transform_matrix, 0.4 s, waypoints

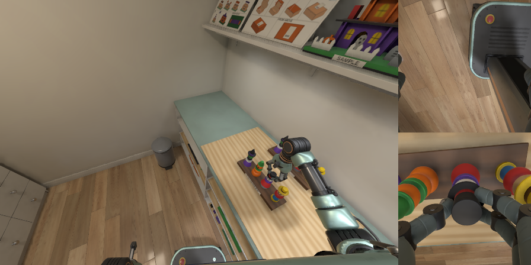R 442 -405 966, 0 0 -100, -95 -32 0, 19, tips 0 -18 145, 12 18 147, -12 18 146. L 124 249 806, 0 0 -100, -1 -100 0, 126, tips 0 75 145, 12 -74 147, -12 -74 147. Base. Camera 132 -5 1614, 70 -4 -71, -5 -100 0
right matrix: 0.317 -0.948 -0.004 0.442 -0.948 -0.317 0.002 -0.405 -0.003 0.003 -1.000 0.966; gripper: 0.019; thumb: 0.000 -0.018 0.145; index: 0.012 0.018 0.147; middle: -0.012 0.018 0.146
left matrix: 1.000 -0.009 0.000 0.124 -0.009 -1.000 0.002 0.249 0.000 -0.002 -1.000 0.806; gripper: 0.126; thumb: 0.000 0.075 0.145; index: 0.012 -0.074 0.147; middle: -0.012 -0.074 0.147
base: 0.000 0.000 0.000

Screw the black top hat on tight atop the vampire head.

right matrix: 0.461 -0.887 0.001 0.441 -0.887 -0.461 0.004 -0.405 -0.003 -0.003 -1.000 0.966; gripper: 0.025; thumb: 0.000 -0.022 0.145; index: 0.012 0.021 0.147; middle: -0.012 0.021 0.146
left matrix: 1.000 0.000 -0.001 0.124 0.000 -1.000 0.001 0.249 -0.001 -0.001 -1.000 0.806
